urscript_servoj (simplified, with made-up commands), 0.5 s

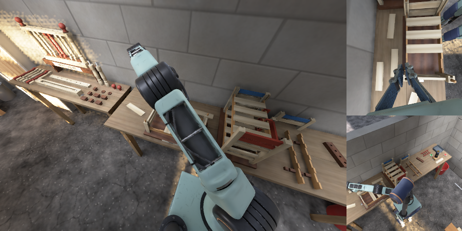R joints -62 58 -26 52 4 84 118, 474 420 201, 10 -34 -94, -96 -28 0, 9. Torso joints 405. Base. Camera -10 162 713, 57 21 -80, 35 -94 0
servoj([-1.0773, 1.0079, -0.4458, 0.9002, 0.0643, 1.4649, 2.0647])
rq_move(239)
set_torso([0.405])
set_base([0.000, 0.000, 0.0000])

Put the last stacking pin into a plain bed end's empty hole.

servoj([-1.0780, 1.0061, -0.4460, 0.9032, 0.0639, 1.4630, 2.0646])
rq_move(255)
set_base([0.000, 0.038, -0.0004])
